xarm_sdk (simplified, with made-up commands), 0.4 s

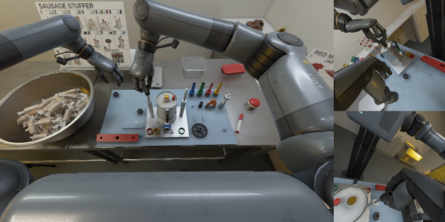R 462 81 282, -1 1 -100, -87 49 2, 13, tips 17 31 123, 25 60 125, 6 60 124, -14 42 56. L 545 259 233, -1 0 -100, 16 99 0, 50, tips 17 -13 124, 27 -80 125, 6 -80 124, -13 -40 66. Base. Head 0 58. Camera 118 0 653, 52 0 -85, -1 -100 0
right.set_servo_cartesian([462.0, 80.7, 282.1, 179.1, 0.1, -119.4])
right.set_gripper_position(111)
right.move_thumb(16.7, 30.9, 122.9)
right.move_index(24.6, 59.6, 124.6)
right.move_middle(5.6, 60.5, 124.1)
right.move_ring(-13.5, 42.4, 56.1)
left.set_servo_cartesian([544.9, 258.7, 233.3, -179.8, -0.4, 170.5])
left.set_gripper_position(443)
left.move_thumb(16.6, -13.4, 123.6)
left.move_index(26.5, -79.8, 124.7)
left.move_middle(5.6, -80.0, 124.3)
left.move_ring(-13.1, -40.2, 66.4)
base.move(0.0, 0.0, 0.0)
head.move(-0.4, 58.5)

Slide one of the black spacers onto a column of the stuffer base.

right.set_servo_cartesian([462.6, 80.4, 236.1, 179.1, 0.1, -119.5])
right.set_gripper_position(0)
right.move_thumb(16.7, 37.4, 120.9)
right.move_index(24.6, 55.6, 123.1)
right.move_middle(5.6, 57.0, 122.6)
right.move_ring(-13.4, 42.4, 56.1)
left.set_servo_cartesian([545.1, 258.7, 233.2, -179.8, -0.4, 170.5])
left.set_gripper_position(446)
left.move_thumb(16.8, -13.2, 123.5)
left.move_index(26.5, -79.9, 124.7)
left.move_middle(5.6, -80.5, 124.2)
left.move_ring(-13.1, -39.8, 66.4)
